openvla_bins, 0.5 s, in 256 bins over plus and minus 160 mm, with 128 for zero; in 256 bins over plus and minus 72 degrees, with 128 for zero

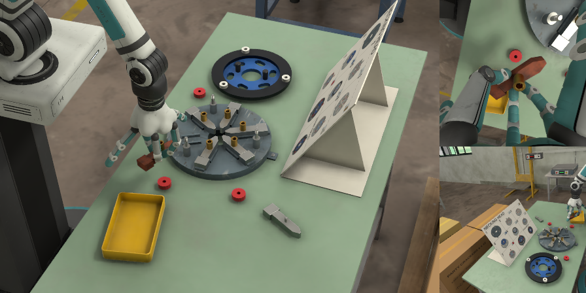R -147 13 1727, 3 73 69, 67 49 -55, 17, tips 0 -17 148, 112 -36 129, 9 13 144, -8 14 144, -112 -36 129. Base. Camera 2108, -2 -73 -68

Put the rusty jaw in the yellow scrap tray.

93 190 74 127 100 102 3 128 128 128 128 128 128 128 128 128 128 128 128 128 128 128 128 128 128
